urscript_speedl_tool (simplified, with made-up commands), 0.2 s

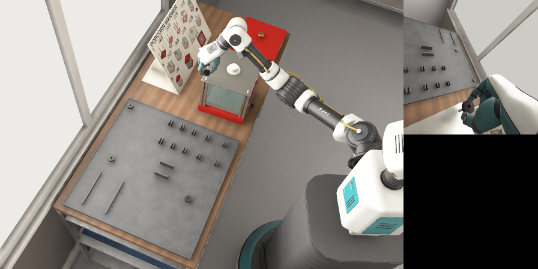R 126 1319 1085, -1 100 0, -94 -1 -35, 11, tips 16 29 124, 16 66 125, 6 45 63, -10 42 56, -22 42 51. Base. Camera 1583, 7 86 51, 100 -8 0

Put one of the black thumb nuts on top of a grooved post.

speedl(in_tool([0.005, 0.001, 0.000, 0.00, 0.00, 0.00]), a=5)
rq_move(255)
set_thumb([0.000, 0.000, 0.000])
set_index([0.000, 0.000, 0.000])
set_middle([0.000, 0.000, 0.000])
set_ring([0.000, 0.000, 0.000])
set_little([0.000, 0.000, 0.000])
set_base([0.000, 0.000, 0.00])
